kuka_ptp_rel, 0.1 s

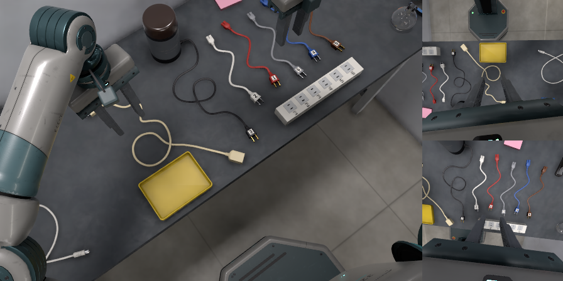R joints 108 45 -87 90 -76 107 -132, 619 -311 211, -3 0 -100, -1 -100 0, 41. L joints 113 23 -93 75 -61 103 -116, 632 114 252, -15 -6 -99, -15 99 -4, 46. Torso joints 558. Camera 292 141 944, 28 -19 -94, -58 -82 -1

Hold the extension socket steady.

R: PTP_REL {A1 0.05, A2 -0.39, A3 -1.20, A4 1.43, A5 1.17, A6 -1.20, A7 1.81}
L: PTP_REL {A1 -1.26, A2 -0.37, A3 -0.10, A4 1.28, A5 1.78, A6 -1.76, A7 3.76}
